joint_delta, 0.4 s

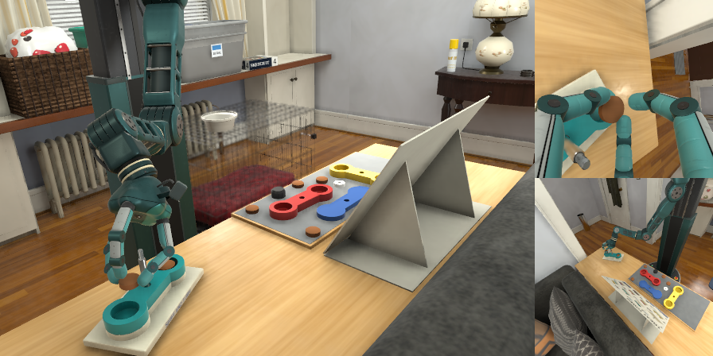R joints 51 24 88 32 -83 54, 481 -425 114, 42 -63 -66, -54 -75 37, 26, tips 0 -27 152, 13 7 148, -20 11 151. Torso joints 632. Base. Camera 1026 -680 490, -63 67 -38, 74 67 -5

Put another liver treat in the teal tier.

R505497420495583467485t499506498i502501501m509500496 B500500500
